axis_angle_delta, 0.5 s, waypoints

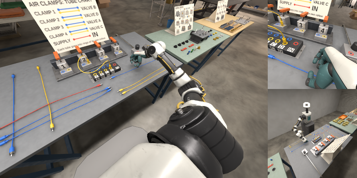R 529 -393 47, 2 48 -87, 100 -1 2, 13, tips 18 27 107, 17 67 107, 6 43 74, -10 40 66, -21 39 60. Base. Camera 101 -51 503, 43 -38 -82, -59 -80 6

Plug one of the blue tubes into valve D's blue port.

position: 0.1 4.7 -3.5; rotation: 0.45 0.37 -0.81 3.7; gripper: 1.3; thumb: 0.0 0.0 0.0; index: 0.0 0.0 0.0; middle: 0.0 0.1 -0.1; ring: 0.0 0.0 0.0; little: 0.0 0.0 0.0
base: 0.0 0.0 0.0
